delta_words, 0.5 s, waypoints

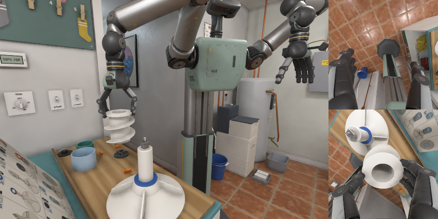R -169 121 559, 0 100 1, -99 0 -12, 82, tips 0 -51 145, 23 45 147, 0 49 146, -23 42 146. L 529 13 652, 0 100 0, -96 0 -29, 126, tips 0 76 145, 23 -74 147, 0 -74 147, -23 -74 147. Base. Camera 425, 0 20 98, 100 1 0

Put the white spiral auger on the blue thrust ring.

R right 49 up 58 near 16 ccw 33 close 15t500530496i500481498m500483499r500484498 L right 1 tipaway 0 B500500500
